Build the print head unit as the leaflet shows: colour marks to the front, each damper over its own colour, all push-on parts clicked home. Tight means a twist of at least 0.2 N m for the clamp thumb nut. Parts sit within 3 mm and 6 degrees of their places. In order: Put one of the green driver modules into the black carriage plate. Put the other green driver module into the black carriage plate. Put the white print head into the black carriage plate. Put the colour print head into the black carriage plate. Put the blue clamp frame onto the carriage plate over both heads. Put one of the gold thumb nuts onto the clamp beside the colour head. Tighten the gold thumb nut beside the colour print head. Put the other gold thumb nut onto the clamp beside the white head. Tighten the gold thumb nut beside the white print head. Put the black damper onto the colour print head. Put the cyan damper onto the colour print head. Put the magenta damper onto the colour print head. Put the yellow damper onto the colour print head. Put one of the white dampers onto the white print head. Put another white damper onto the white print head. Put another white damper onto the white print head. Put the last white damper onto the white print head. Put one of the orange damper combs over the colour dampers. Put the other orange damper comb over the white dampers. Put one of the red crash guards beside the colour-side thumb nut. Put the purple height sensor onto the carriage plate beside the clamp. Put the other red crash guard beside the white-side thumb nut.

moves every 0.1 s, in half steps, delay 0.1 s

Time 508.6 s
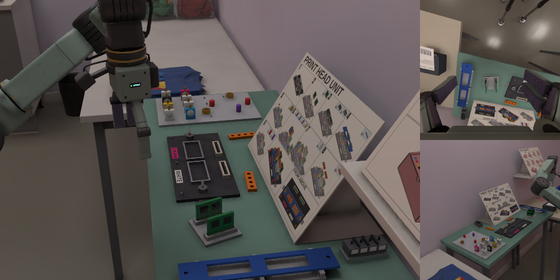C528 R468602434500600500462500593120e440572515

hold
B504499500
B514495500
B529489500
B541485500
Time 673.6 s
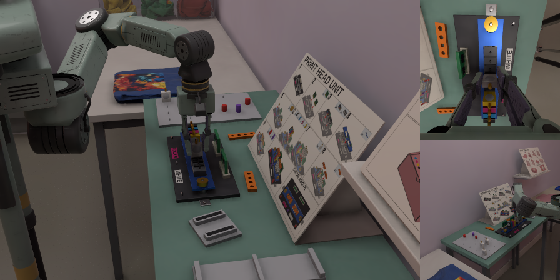C528 R493644507500600500401500484028e426589568

R500512500
R500516500
R500522500
R500524500
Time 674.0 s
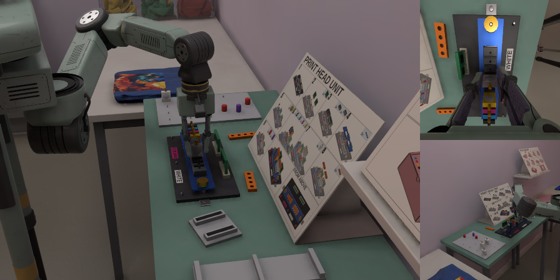C528 R493644507500600500401500484028e426589568

R502500500
hold
hold
hold
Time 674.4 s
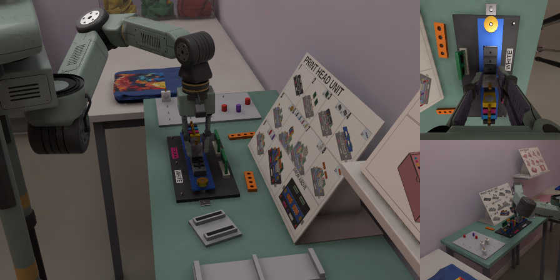C528 R493644507500600500401500484028e426589568

hold
hold
R500498500500500500510
R500498500500500500508
hold
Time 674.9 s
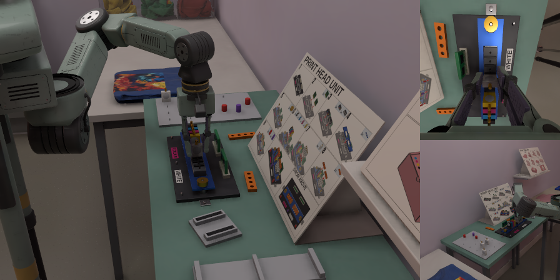C528 R493644507500600500401500484032e426589568

hold
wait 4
R500502500
R500504500
hold
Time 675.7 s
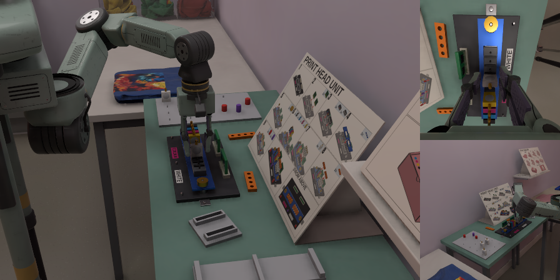C528 R493644507500600500401500484037e426589568

hold
R500474500
R500448502500500500503
R497434514
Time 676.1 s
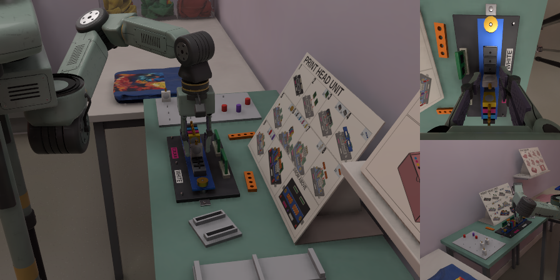C528 R493641507500600500401500484037e426587567

R494434529
R489458563
R487486595500500500500
R485504611
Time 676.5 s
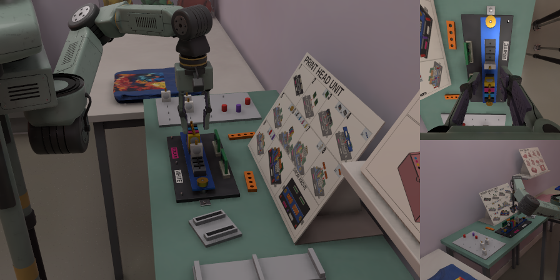C528 R491630516500600500401500484040e417589568

R487508614e437532508
R489508614e436502495
R490508616e444500493
R490508616e456504493
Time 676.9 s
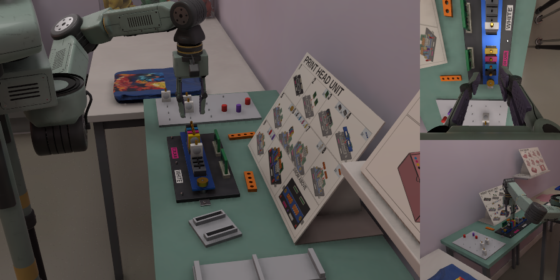C528 R489631540500600499401500484040e404592569

R491510614e462490488
R490508616e469488490
R488506616e484504499
R490508616e493514505
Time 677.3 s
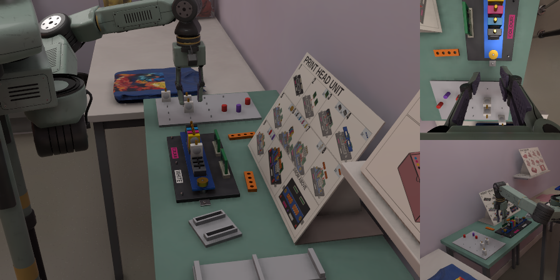C528 R487633564500600499401500485040e398592567

R491510614
R490518606
R492526596
R495538562
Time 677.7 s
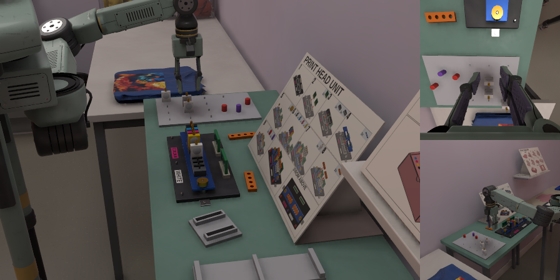C528 R485635588500600499401500484040e399596569

R498542528
R501530506
R500512502502502500500
hold
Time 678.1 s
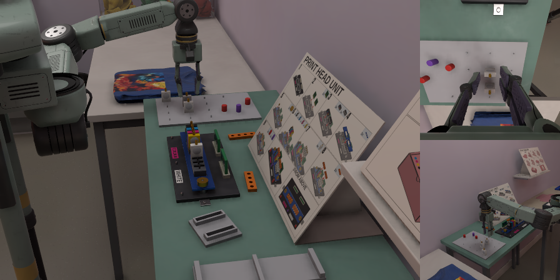C528 R485642594500600500401500485040e399599570

R500500500
R500504500
R500522498
R500542498
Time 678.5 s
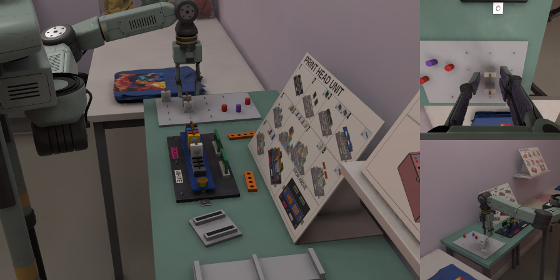C528 R484643594500600500401500485040e399600570

R500550500
R500544500500498500480
R500528500
R502510500
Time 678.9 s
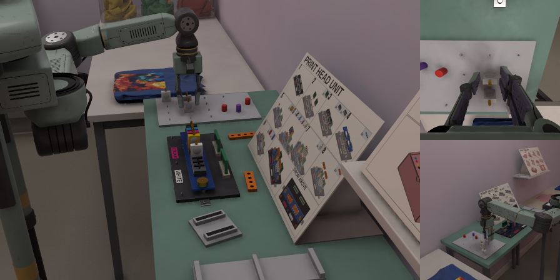C528 R484652593500600500401500485037e398604570

hold
hold
hold
hold
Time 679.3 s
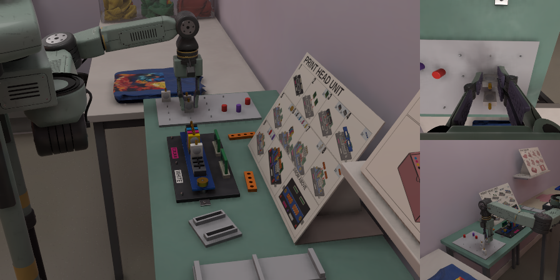C528 R485653593500600500401500484029e398604570

hold
R500478500
R501454494
R505440476
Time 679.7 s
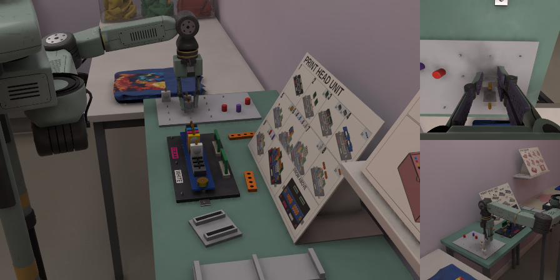C528 R485650593500600500401500484028e399602570

R512442453
R519458428
R523474409
R525482399
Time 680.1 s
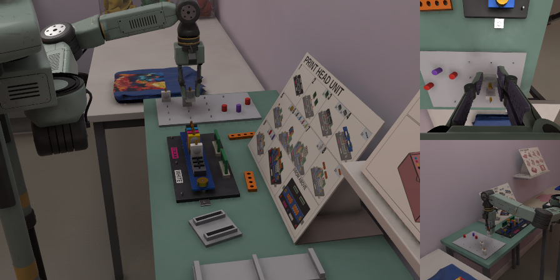C528 R487640582500600500401500484028e400596569

R525482399
R523482399
R521484396
R518482393
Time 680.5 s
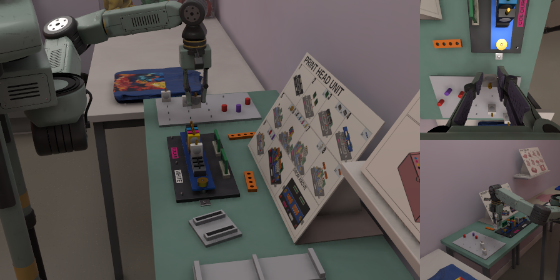C528 R492636560500600501401500484028e405592568

R515484397
R512482394
R507482395e533466488
R503482395e531462486
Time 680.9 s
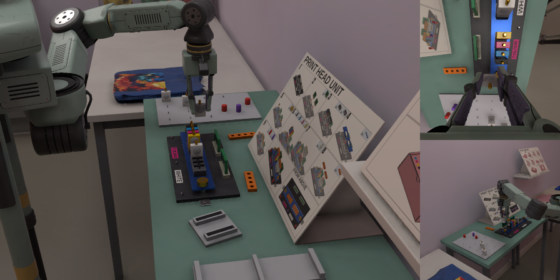C528 R495632538500600501401500484028e412585567

R499482394e544484495
R497482395e553500503
R495488397e556494497
R494504411e559506500
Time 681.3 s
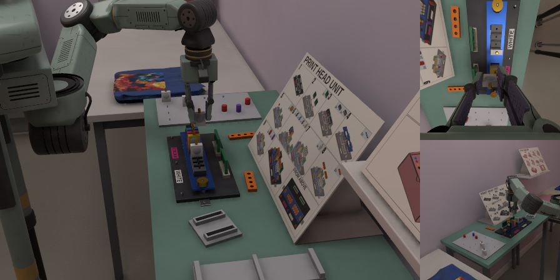C528 R494628515500600501401500484028e422582565

R494520427e556518503
R499538457
R500550482
R501550496
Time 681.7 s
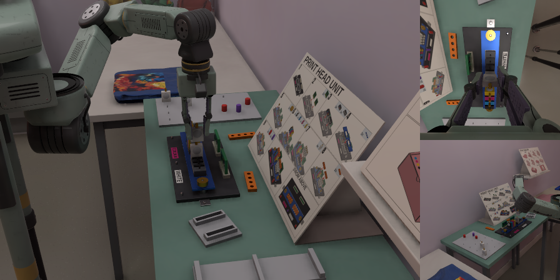C528 R493634502500600500401500485028e431585566

R502540500
R500524500
hold
hold
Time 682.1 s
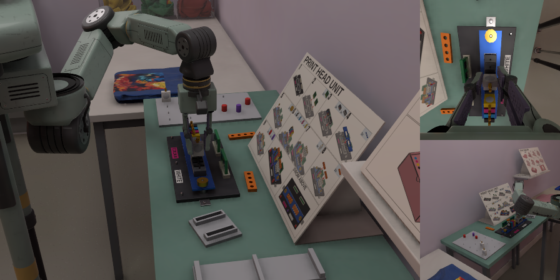C528 R493641502500600500401500484028e431587567

hold
R500502500
R500504502
R500508502500502500500
R500510500
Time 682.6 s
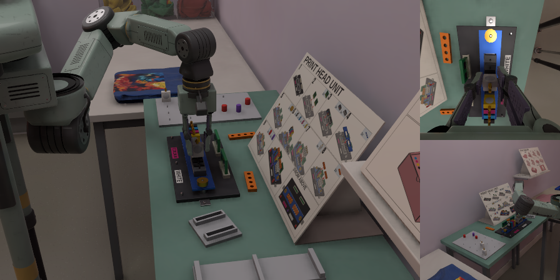C528 R493641502500600500401500485028e431588567

R500510500
R500510500
R500512500
R500512500
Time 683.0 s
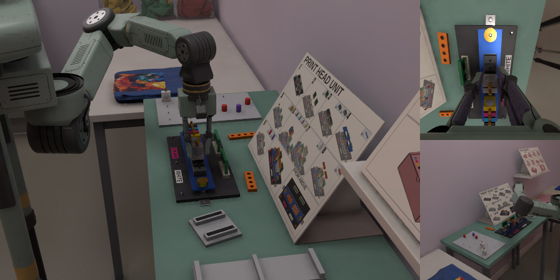C528 R493644502500600500401500485028e431589567

R500510500
R500516500
R500520500498500500500
R500522502
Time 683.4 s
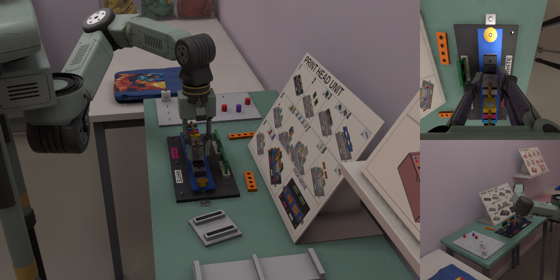C528 R493644502500600500401500485028e431589568

R502500500500500500500
R502498500
hold
hold
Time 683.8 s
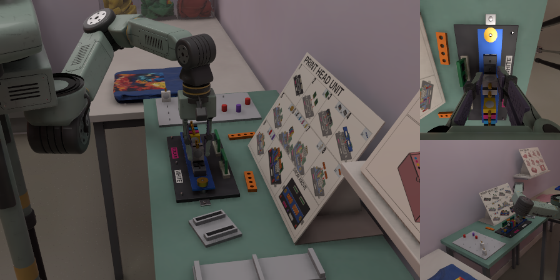C528 R493644502500600500401500485028e431589567

hold
hold
R500498502500500500510
R500496502500500500508
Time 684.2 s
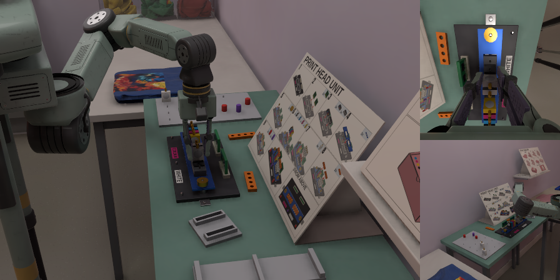C528 R493644502500600500401500485030e431589568

R500498500
hold
hold
hold
hold
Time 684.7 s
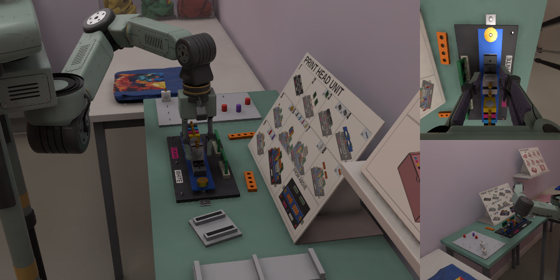C528 R493644502500600500401500485037e431589567

R500476500
R499452506500500500503
R496450530
R494466560
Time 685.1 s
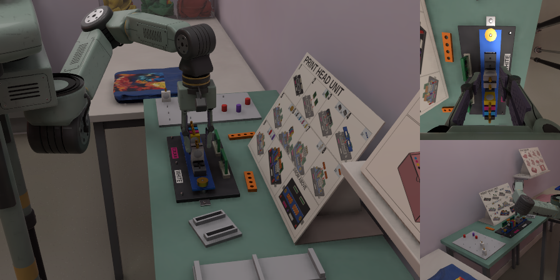C528 R493637505500600500401500485040e428587567

R490484588
R489498602
R488504608500500500500e431532510
R488506610e427502497
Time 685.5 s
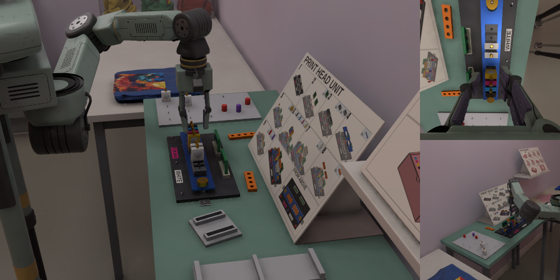C528 R491635525500600499401500485040e415594570

R487506612e432496492
R487506612
R490506608e456502493
R490504610e460484488
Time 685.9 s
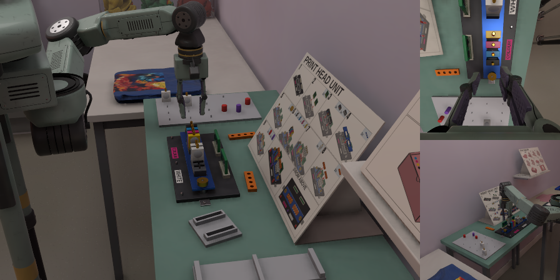C528 R489636549500600499401500485040e403595569

R488502610e469494492
R488504610e482508498
R490506608
R490506608
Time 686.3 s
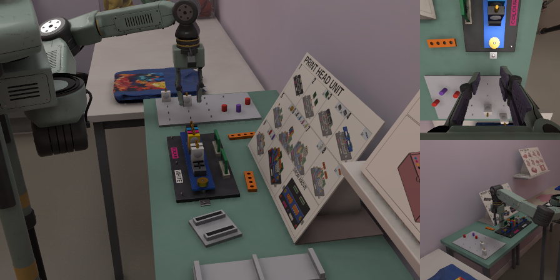C528 R486637572500600499401500485040e398595568

R490506610
R490506610
R490506606e511484498
R489508602e515478497
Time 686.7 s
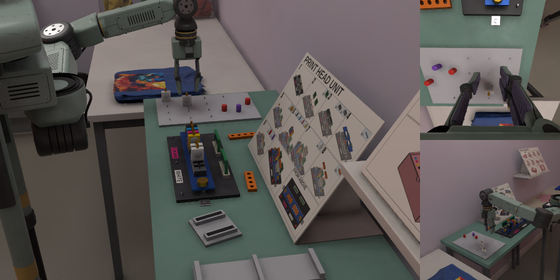C528 R484638595500600498401500485040e400596569

R493516576504502499500
R497526542
R502520519
R501508504
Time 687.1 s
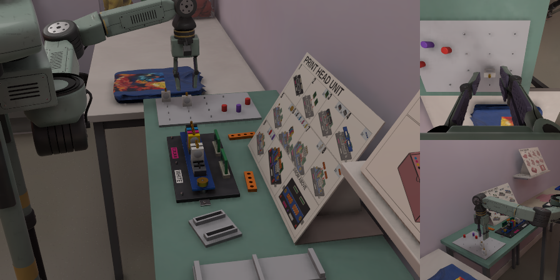C528 R483642606500600499401500486040e401597569

hold
hold
hold
hold
R502522500500498500500
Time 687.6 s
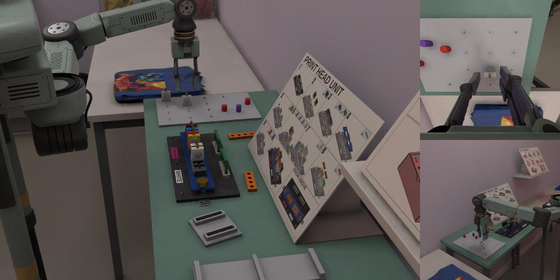C528 R482642606500600500401500486040e401597569

R502544498
R500552498
R500544500500500500480
R500528500
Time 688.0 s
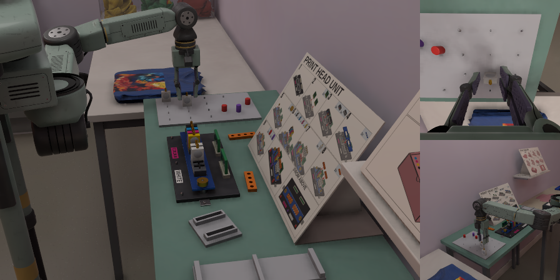C528 R483652606500600500401500485039e400601570

hold
R500502500
hold
hold
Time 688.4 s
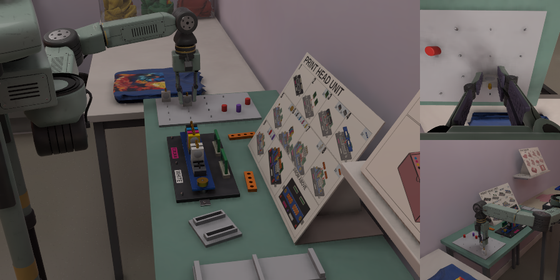C528 R483653606500600500401500485029e400602570

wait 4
R500502500
hold
hold
R500478500
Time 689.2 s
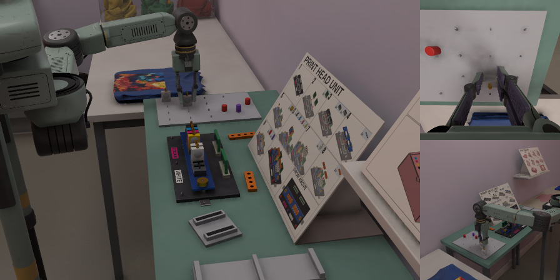C528 R483653606500600500401500485028e400602570

R501454494
R508438473
R513444448
R518460420
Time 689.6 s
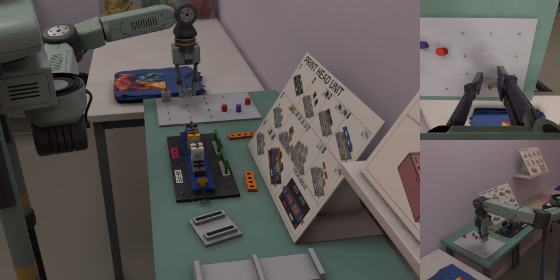C528 R484644602500600500401500485028e400596569

R522478404
R523484397
R526484395
R526484393
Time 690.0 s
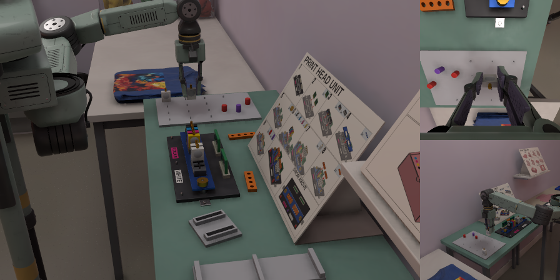C528 R488638582500600501401500485028e400592568

R524486391
R520486392
R518484391
R517484389
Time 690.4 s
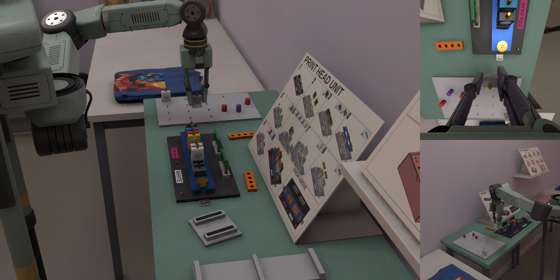C528 R493635559500600501401500485028e404587567

R514484391
R510484390e542494503
R506484391e546498503
R504486393
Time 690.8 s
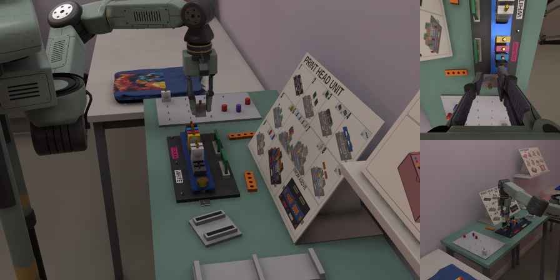C528 R495632535500600501401500485028e413584566

R500486390e554488497
R498486391e564498499
R498488391e565492493
R498500402e571502494
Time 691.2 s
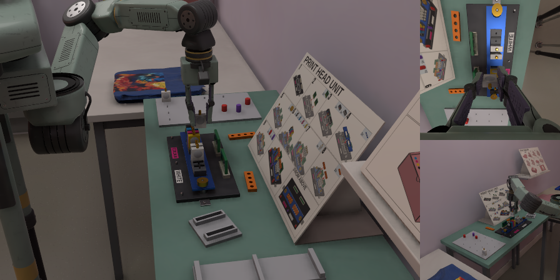C528 R495629512500600501401500485028e425581565

R497518416e566512497
R498538451
R500550480
R501550496
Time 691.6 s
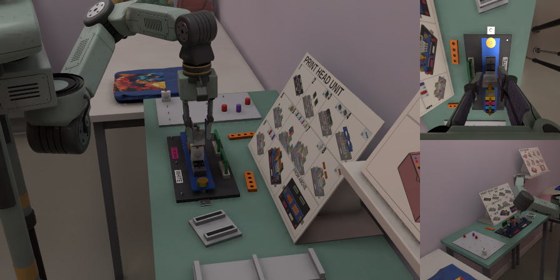C528 R494634498500600501401500485028e434583565

R500542500
R500526500
hold
R500502500
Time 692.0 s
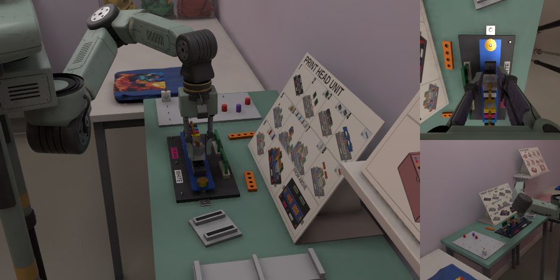C528 R494641498500600500401500485028e435586566

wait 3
R500500500
R500504502
R500508502
R500510500498500500500
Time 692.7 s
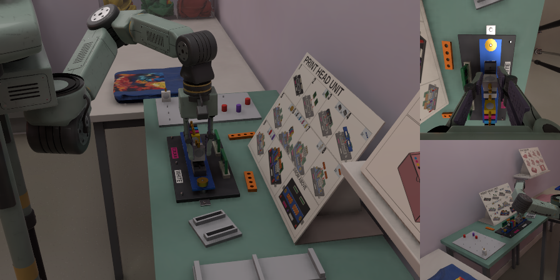C528 R494642498500600500401500485028e435586566

R500510500
R500510500
R500512500
R500512500
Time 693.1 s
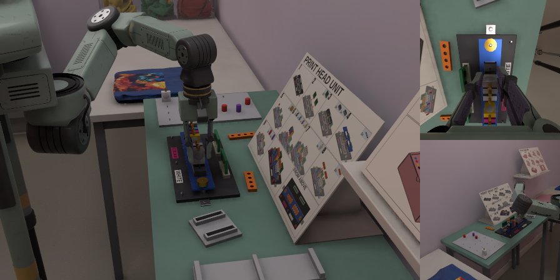C528 R494644498500600499401500485028e435588566

R500512500
R500516500500500500500
R500522500
R500524502
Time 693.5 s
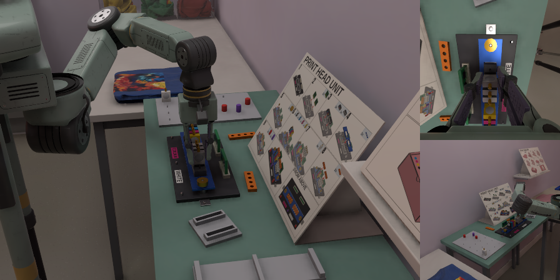C528 R494645498501600500401501485028e435587566

R502500500
hold
hold
R500500502
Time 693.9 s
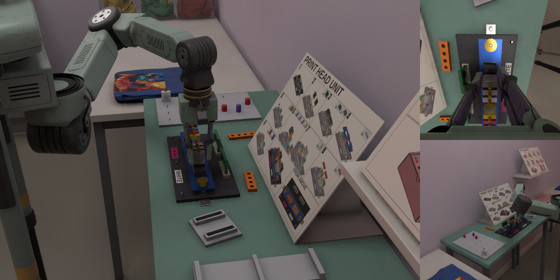C528 R494644498500600500401500485028e435587566

R500500502500500500500
hold
R500498502500500500510
R500498502500500500508
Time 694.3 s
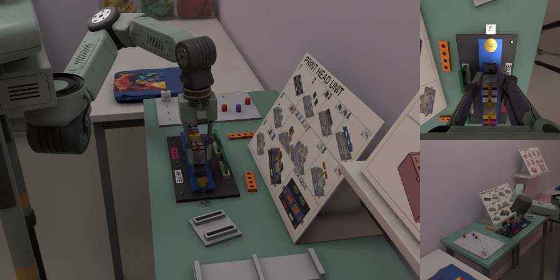C528 R494644498501600500401501485030e435587566

hold
hold
hold
hold
R500474500
